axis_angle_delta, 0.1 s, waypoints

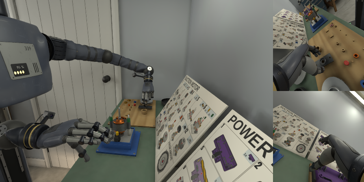R 414 -124 126, 76 11 -64, 65 -3 76, 96, tips 15 -12 123, 21 106 124, 4 106 125, -13 107 122, -28 104 102. L 512 433 48, 0 0 -100, 1 100 0, 47, tips 15 -16 125, 24 -78 125, 7 -78 125, -10 -40 66, -21 -39 60. Base. Camera 561 -421 372, -12 95 -28, 99 12 -1

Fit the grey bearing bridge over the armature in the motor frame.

right position: 0.0 0.0 0.0; thumb: 0.0 0.0 0.0; index: 0.0 0.0 0.0; middle: 0.0 0.0 0.0; ring: 0.0 0.0 0.0; little: 0.0 0.0 0.0
left position: 0.0 -0.1 -0.8; rotation: -0.47 -0.01 -0.88 0.6; gripper: 5.2; thumb: 0.0 0.3 0.0; index: 0.0 -0.2 0.0; middle: 0.0 -0.2 0.0; ring: 0.0 0.0 0.0; little: 0.0 0.0 0.0
base: 0.0 0.0 0.0
